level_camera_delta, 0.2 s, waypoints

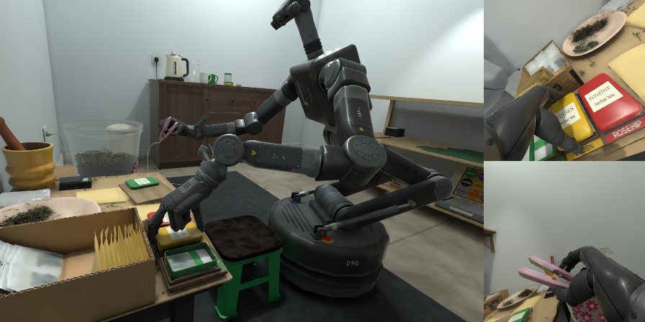R -327 219 1183, -18 19 -96, -79 -61 3, 35, tips 12 21 124, 24 71 125, 7 70 125, -10 41 61, -22 40 56. L -121 335 528, -2 100 0, 86 2 51, 96, tips 15 9 124, 24 -104 125, 6 -103 126, -10 -43 56, -22 -42 51. Base. Camera 379, 2 28 96, 100 -8 0

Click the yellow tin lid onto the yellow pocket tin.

R500500500500500500485t501505499i499498500m500499500r500500500l500500500 L500506500500500500486t500457502i499519504m500521500r500500501l500500500 B500500500
